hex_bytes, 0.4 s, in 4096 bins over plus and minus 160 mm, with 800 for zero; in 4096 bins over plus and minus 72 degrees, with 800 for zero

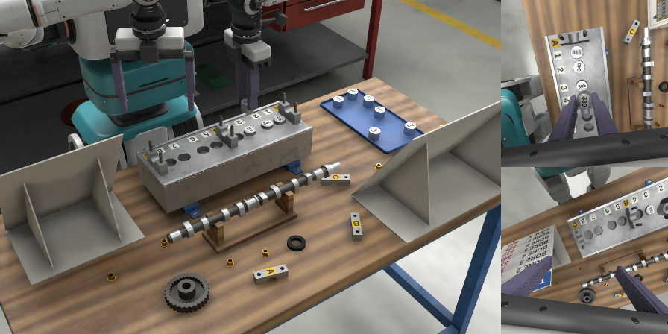R -195 700 1089, 0 100 0, 100 0 5, 128. L -6 794 1253, 1 100 1, 54 0 -84, 29. Base. Camera 995, 0 62 78, 100 0 0

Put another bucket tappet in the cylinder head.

8008008008008008000006E17BFACF800800800FF3800800800
